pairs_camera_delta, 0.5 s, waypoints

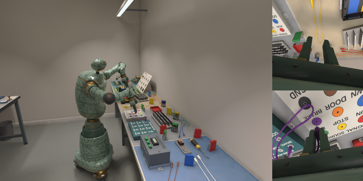R -3 203 1575, 31 91 27, 2 -29 96, 10. L -101 -38 1863, 32 93 21, 21 -28 94, 26. Base. Camera 730, -1 -96 -28

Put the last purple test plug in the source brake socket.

R: position x=+1 y=+18 z=+6 rotation rx=+0.0 ry=+0.0 rz=+0.1 grip=-10 | L: position x=+0 y=+0 z=+0 | base forward=+0 left=+0 turn_left=+0.0
